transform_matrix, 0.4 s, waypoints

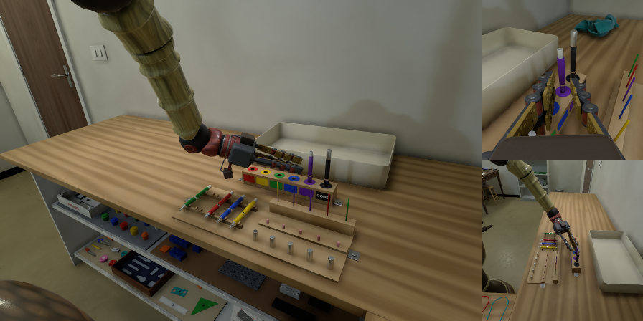R 751 -114 93, 31 -88 -36, -94 -34 0, 24. Base. Camera 100 -235 436, 83 35 -44, 36 -93 -7
matrix: 0.120 -0.942 0.315 0.751 -0.335 -0.337 -0.880 -0.114 0.934 0.000 -0.356 0.093; gripper: 0.024
base: 0.000 0.000 0.000

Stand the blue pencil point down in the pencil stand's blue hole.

matrix: 0.441 -0.839 0.319 0.725 -0.488 -0.522 -0.699 -0.079 0.753 0.153 -0.640 0.098
